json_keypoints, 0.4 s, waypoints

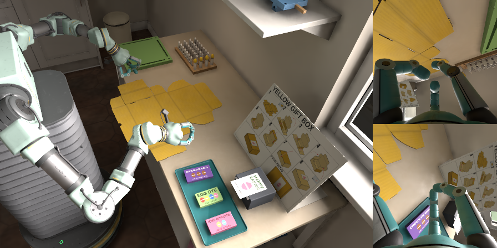R 594 -289 131, 84 12 -52, 38 -82 43, 67, tips 0 -112 126, 6 0 143, -6 0 143. L 530 214 109, 50 -18 -84, 14 98 -13, 9, tips 0 0 146, 16 -9 108, -16 -10 108. Base. Camera 225 -961 1036, 31 60 -74, 90 -44 2
{"right": {"points": [492.8, -303.6, 193.9, 577.5, -253.3, 112.8, 610.8, -324.1, 149.8], "thumb": [0.0, -111.9, 126.3], "index": [5.9, 0.5, 143.2], "middle": [-5.9, 0.5, 143.2]}, "left": {"points": [469.8, 235.5, 210.2, 532.2, 227.9, 107.0, 528.2, 199.4, 110.7], "thumb": [0.0, 0.1, 146.4], "index": [16.1, -9.4, 108.3], "middle": [-16.1, -9.5, 108.2]}, "base": [0.0, 0.0, 0.000]}

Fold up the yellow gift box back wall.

{"right": {"points": [503.3, -303.7, 188.4, 589.9, -259.4, 109.6, 617.8, -318.0, 139.8], "thumb": [0.0, -111.1, 126.6], "index": [-0.4, 0.1, 140.3], "middle": [0.3, 0.1, 140.3]}, "left": {"points": [480.0, 234.7, 204.8, 541.2, 227.1, 100.8, 537.2, 198.5, 104.6], "thumb": [0.0, 0.5, 147.1], "index": [16.5, -9.5, 108.6], "middle": [-16.1, -9.6, 108.1]}, "base": [3.1, -0.1, 0.000]}
